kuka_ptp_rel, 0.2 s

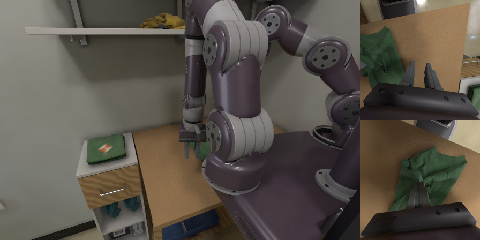R joints -35 38 12 131 -2 0 8, 283 -31 852, -1 -1 -100, -49 87 0, 2. L joints -3 19 19 138 -1 4 -16, 291 179 911, 0 0 -100, 34 94 0, 27. Torso joints 724. Base. Camera -170 399 1322, 83 -31 -46, -35 -94 0

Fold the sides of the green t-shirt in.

R: PTP_REL {A1 -2.10, A2 3.70, A3 -1.13, A4 -1.92, A5 -4.08, A6 -0.68, A7 -0.56}
R: GRIP(0.0)
L: PTP_REL {A1 -0.02, A2 0.00, A3 0.00, A4 -0.01, A5 -0.06, A6 0.01, A7 0.08}
